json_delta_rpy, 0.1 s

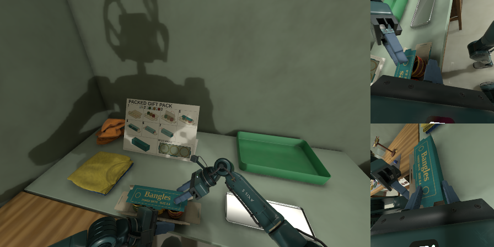R 409 -6 60, -10 81 -58, 88 -20 -43, 50. L 310 28 48, 24 -76 -61, -78 23 -58, 0. Base. Head -5 34. Camera 117 -7 598, 82 -7 -57, -8 -100 0

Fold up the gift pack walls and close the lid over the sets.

{"right": {"grip": 0.45}, "left": {"position": {"x": 3.8, "y": -0.2, "z": 0.7}}}
